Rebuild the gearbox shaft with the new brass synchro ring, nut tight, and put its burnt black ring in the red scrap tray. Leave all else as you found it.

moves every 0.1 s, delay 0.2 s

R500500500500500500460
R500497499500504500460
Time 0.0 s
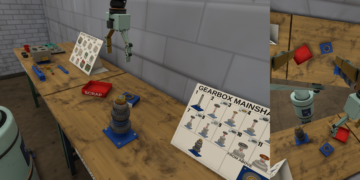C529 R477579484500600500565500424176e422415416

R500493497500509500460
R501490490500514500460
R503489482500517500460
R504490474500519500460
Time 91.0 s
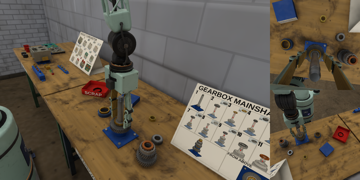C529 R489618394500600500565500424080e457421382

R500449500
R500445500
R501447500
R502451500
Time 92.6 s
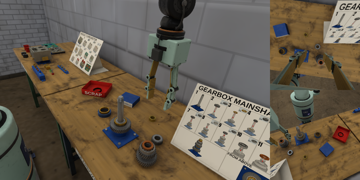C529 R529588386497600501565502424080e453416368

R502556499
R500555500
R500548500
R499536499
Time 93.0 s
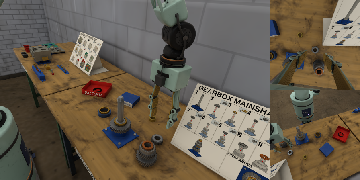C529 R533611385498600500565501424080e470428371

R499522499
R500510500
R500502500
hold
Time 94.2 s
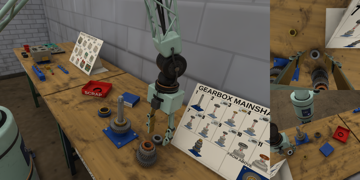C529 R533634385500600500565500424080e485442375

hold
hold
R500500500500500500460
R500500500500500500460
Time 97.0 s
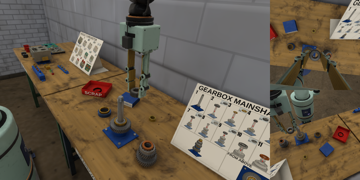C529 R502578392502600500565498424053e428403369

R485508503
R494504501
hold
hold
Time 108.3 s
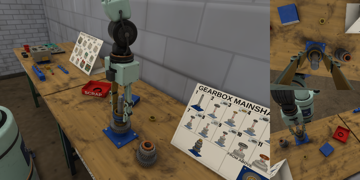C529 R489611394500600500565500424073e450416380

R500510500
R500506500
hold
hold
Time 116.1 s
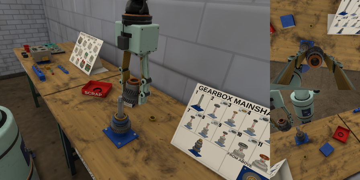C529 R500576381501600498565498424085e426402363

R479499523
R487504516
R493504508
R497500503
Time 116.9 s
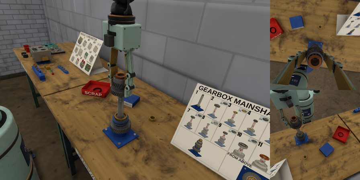C529 R489578394500600500565500424085e421401369

R500510500
R500514500
R500513500
R500515500
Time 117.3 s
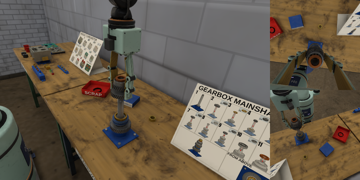C529 R489583394500600500565500424085e423402370

R500517500
R500521500
R500524500
R501525500
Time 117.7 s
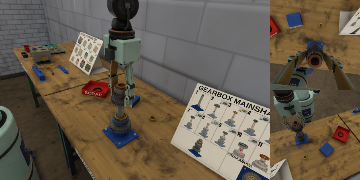C529 R489591394500600500565500424085e431405373

R500525500
R501519500
R500512500
R500507500
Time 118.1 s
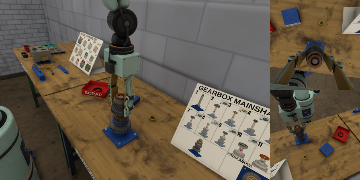C529 R489604394500600500565500424085e442411377

R500505500
R500502500
hold
hold
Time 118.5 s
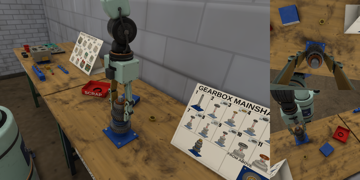C529 R489608394500600500565500424085e447414379

R500502500500500500519
hold
hold
hold
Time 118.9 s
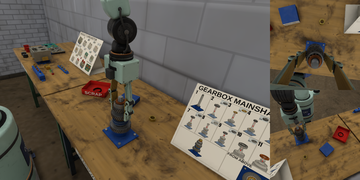C529 R489608394500600500565500424085e448414379

hold
hold
R500495500500499500500
R500485500500496500500
R500472500500494500500
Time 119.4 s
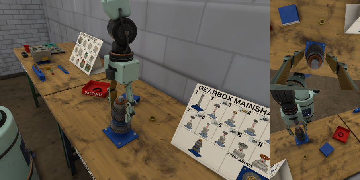C529 R489609394500600500565500424104e448415379

R500460500500494500500
R500453500500494500500
R500450500500493500500
R506458505500493501500
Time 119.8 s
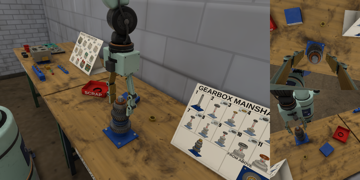C529 R489598394501600500570500429104e438409375

R517469512500494501500
R529483521499494501500
R537493527499494501500
R543499531500494501500
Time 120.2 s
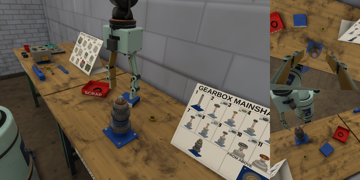C529 R492580396501600501577499436104e424402371

R545501532500493500500
R544504532501493499500
R543511532501493499500
R539521528501494499500
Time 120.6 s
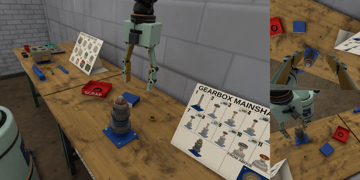C529 R509578408499600499582500443104e435408377

R534533525501494498500
R525543518502494498500
R516550512502494498500
R509553506502493498500
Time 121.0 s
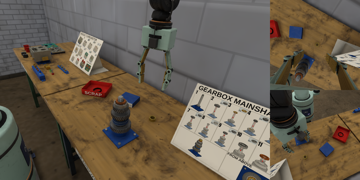C529 R525586419498600499587501451104e451418386

R504554503501493497500
R501554501501494497500
R500553500501494498500
R500546499501494499500
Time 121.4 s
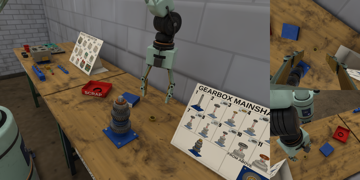C529 R530607423499600499592501460104e465430393

R500535499501494499500
R499521500501495498500
R499509500
hold
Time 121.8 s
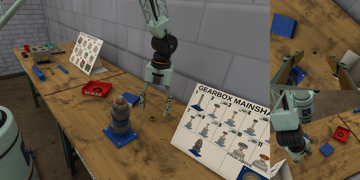C529 R531626423499600499595501469104e476441398

R500500499500500500500
hold
R500500500
R500503500500500500460
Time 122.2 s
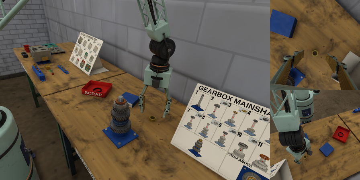C529 R530628423500600500596500471104e476442398

R500508500500500500460
R500514500500500500460
R500516500500500500467
R500515500
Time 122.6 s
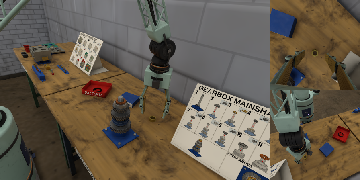C529 R530630423500600500596500471091e477443399

R500513500
R500508500
hold
R500500500
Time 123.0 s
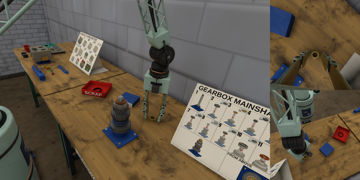C529 R530636423500600500596500471058e481447400

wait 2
R500500500500500500460
R500500500500500500460
R500500500500500500460
hold
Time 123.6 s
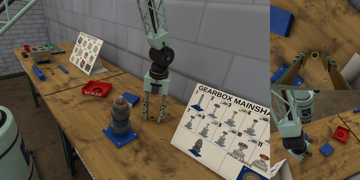C529 R530637423500600500596500471058e481447401

R500500500500500500460
R500500500500500500466
hold
hold
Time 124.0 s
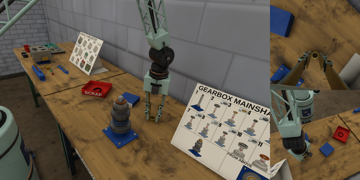C529 R530637423500600500596500471033e481447401

R500495500500497500500
R500485500500492500500
R500471500500488500500
R500458500500487500500
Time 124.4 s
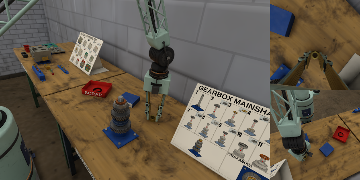C529 R530636423500600500597500474033e481447400

R499450500500487501500
R499446500500487501500
R500447499499486501500
R499446499499486501500
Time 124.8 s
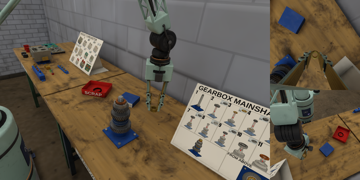C529 R530618423501600500600499493033e472436396

R496446497499487501500
R491447494500487501500
R483452488500486501500
R474459481499486501500
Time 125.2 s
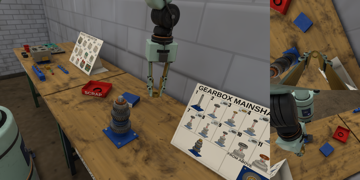C529 R529595422501600500599499513033e458424390

R466469475499487501500
R460481471499487502500
R457492469499486502500
R455498468499486502500
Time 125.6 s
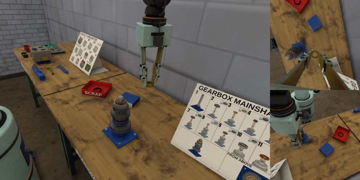C529 R517579414502600501595497533033e442412381

R456500468498487502500
R457500468498487502500
R464503473498487502500
R474507481499487502500
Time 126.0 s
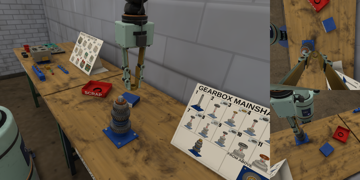C529 R499578401502600501586497551033e428404373

R485509490499490502500
R494505496498495502500
hold
hold
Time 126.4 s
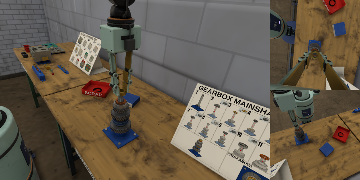C529 R489581394501600501577499564033e422401369

R500500500
R500502500
R500506500
R500510500
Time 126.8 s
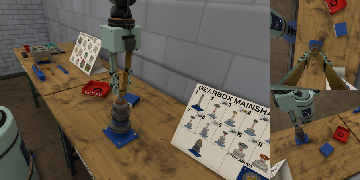C529 R489581394500600500576500565033e422401370

R500511500
R500510500
R500509500
R499506500501509500500
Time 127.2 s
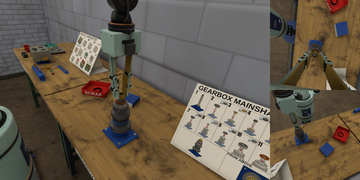C529 R489585394500600500576500565033e426403371

R500503500501525499500
R500502500500537500500
R500502500500540500500
R500502500500541500500
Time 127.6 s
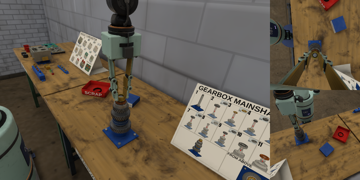C529 R489587394500600500589500545033e428404372

R500502500501542500500
R500501500501542500500
R500501500500541500500
R500501500500541500500
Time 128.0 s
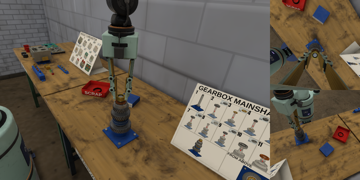C529 R489587394500600500599500486033e428404371

R500501500500542500500
R500501500500541500500
R500501500501541500500
R500501500500541500500
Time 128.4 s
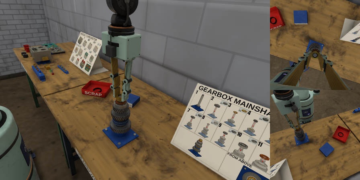C529 R489587394500600500573500432033e428404372

R500501500500541500500
R500501500501541500500
R500501500501541500500
R500501500501541500500
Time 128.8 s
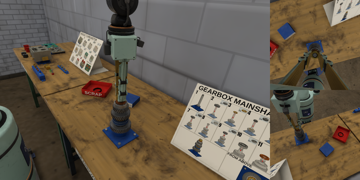C529 R489587394500600500522500402033e428404372

R500501500501541500500
R500501500501541500500
R500501500501541499500
R500501500501541499500
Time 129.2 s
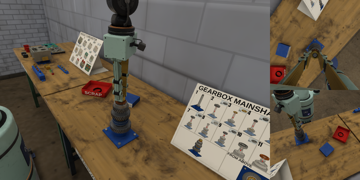C529 R489587394500600500462500407033e428404372

R500501500501541500500
R500501500501541500500
R500501500501541499500
R500501500501541500500
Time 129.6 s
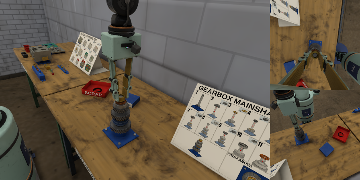C529 R489587394500600500416500446033e428404372

R500501500501540499500
R500501500501541499500
R500501500501541499500
R500501500501541499500
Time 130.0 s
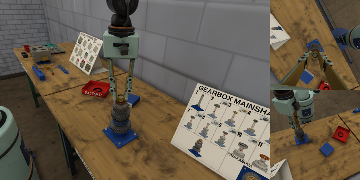C529 R489587394500600500400500502033e428404372

R500501500501540499500
R500501500501527499500
R500501500501511499500
hold
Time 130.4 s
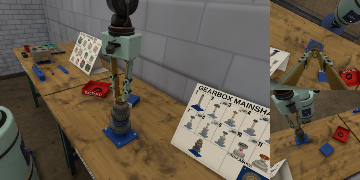C529 R489587394500600500418500557033e428404372

hold
R500501500500500500515
hold
hold
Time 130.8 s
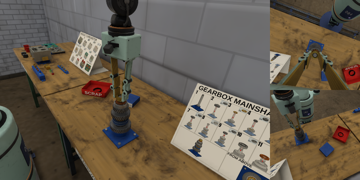C529 R489587394500600500421500561033e428404372

hold
hold
hold
R500500500500493500500
R500500500500477500500
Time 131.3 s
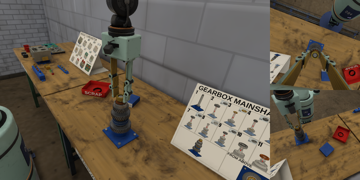C529 R489587394500600500421500561048e428404372

R500500500500464500500
R500500500500459500500
R500500500500458500500
R500500500500458500500
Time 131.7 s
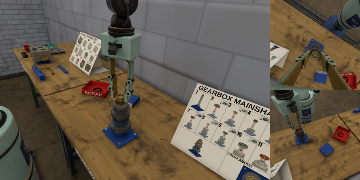C529 R489587394500600500407500536048e428404372

R500500500500458500500
R500500500500458500500
R500500500500458500500
R500500500500458500500
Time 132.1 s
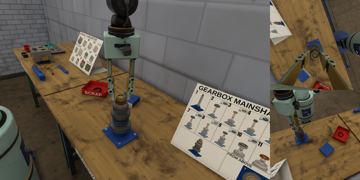C529 R489587394500600500403500475048e428404372

R500500500499458500500
R500500500499459500500
R500500500500459500500
R500500500500458500500
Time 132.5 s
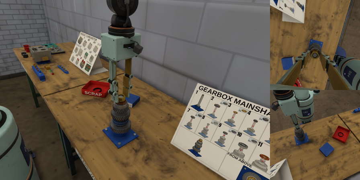C529 R489587394500600500436500423048e428404372

R500500500500458500500
R500500500500458500500
R500500500500458500500
R500500500500459500500
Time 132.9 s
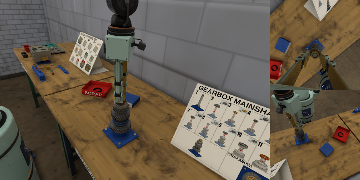C529 R489587394500600500493500400048e428404372

R500500500500459500500
R500500500500458500500
R500500500500458500500
R500500500500458500500
